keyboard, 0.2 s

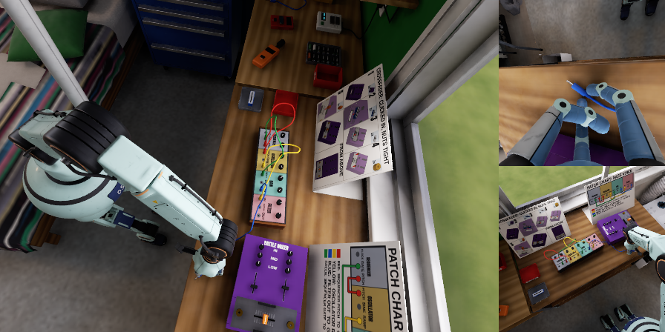R -91 860 35, -24 94 -25, 66 35 67, 26, tips 0 28 102, 15 8 146, -15 9 147. Base. Camera 1759, 6 90 42, 100 -6 0

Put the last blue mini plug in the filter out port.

> x5 index -4 -2 0 middle 4 -2 0
